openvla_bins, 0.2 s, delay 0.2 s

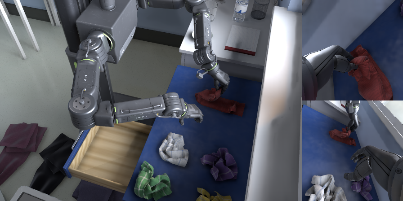R 149 78 1187, 3 63 77, 86 -42 31, 45, tips 13 11 104, 18 68 105, 4 68 105, -10 68 102, -23 69 92. L 313 -43 1363, 2 64 77, -93 -26 25, 0, tips 14 -36 105, 19 -48 106, 3 -39 105, -11 -38 103, -24 -40 92. Base. Camera 1217, -3 -64 -77

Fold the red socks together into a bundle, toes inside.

128 128 128 128 128 128 143 128 128 128 128 128 128 128 128 128 128 128 128 128 128 128 132 140 135 129 125 123 1 128 128 128 128 128 128 128 128 128 128 128 128 128 128 128 128 128 128
